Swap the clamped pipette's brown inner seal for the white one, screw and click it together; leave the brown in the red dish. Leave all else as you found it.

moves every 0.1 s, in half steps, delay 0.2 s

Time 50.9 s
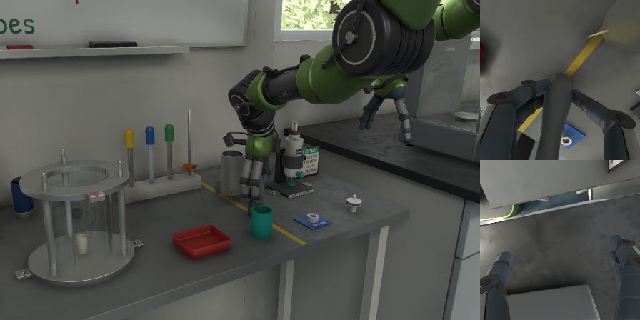C518 R598573550500600500451500587126t500425646i512574647m488574647e629486496 L513598492496599490540511591023t500520644i512480646m488479646e549508412

Lt500489497i500510497m500510497
Lt500501500i500499500m500499500
Lt500502500i500499500m500499500
Lt500504500i500498500m500498500
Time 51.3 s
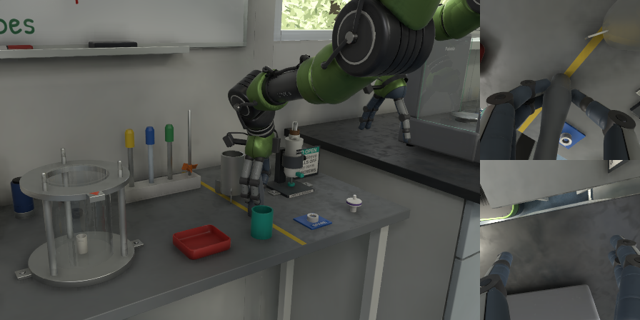C518 R598573551500600500451500587126t500425646i512574647m488574647e629486496 L513598492496599490540511591025t500521644i512479646m488478646e549508412

Lt500504500i500497500m500497500
Lt500509501i500491500m500492500
hold
hold
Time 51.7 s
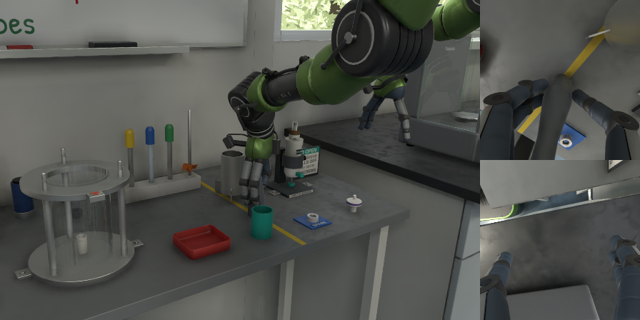C518 R597573551500600500451500587126t500425646i512574647m488574647e629487495 L513598492496599490540511591035t500527644i512475646m488474646e549508412

hold
L502494499
L502474499
L502450499
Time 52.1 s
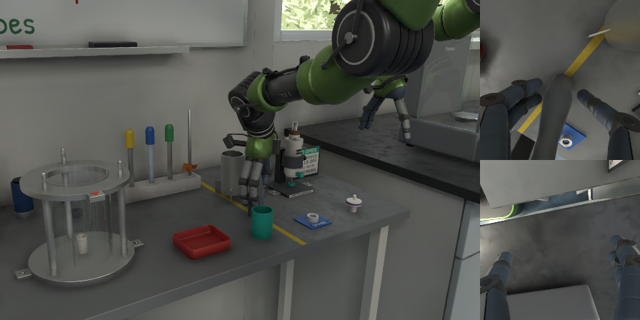C518 R598573551500600500451500587126t500425646i512574647m488574647e629487495 L513598492496599490540511591046t500532645i512469646m488468646e549508412

L500420497
L500400497
L500386497
L502382499
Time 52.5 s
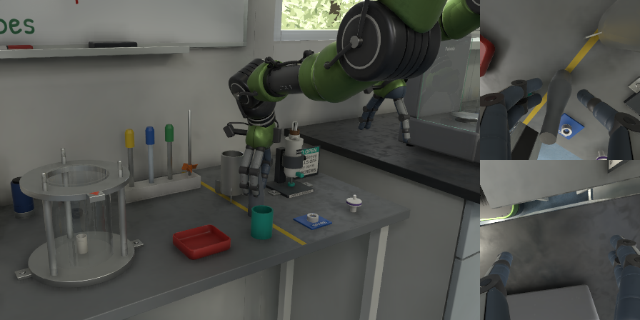C518 R597573551500600500451500587126t500425646i512574647m488574647e629487495 L513588492495599490540511591046t500532645i512468646m488468646e551509408

L505380504
L511384512500502500500t500497500i500504500m500503500
L526400538502512499500t500495500
L543420568503524498500t500481495i500515497m500515497
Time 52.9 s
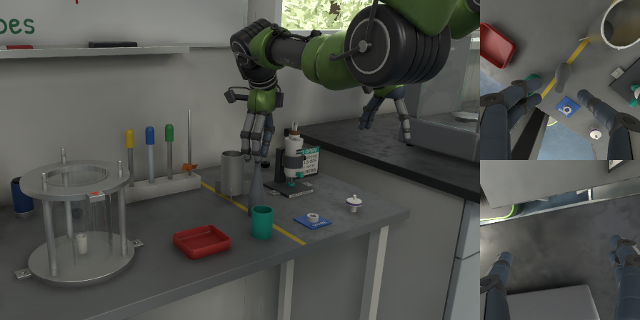C518 R598573551500600500451500587126t500425646i512574647m488574647e629487495 L513571492495599490540511591046t500532645i512468646m488468646e552510407

L558444593502532496500t500497500i500502500m500502500
L567460609502536496500t500484495i500514497m500513497
L573472617503538498500t500508503i500495502m500496502
L574476619505540497500t500508502
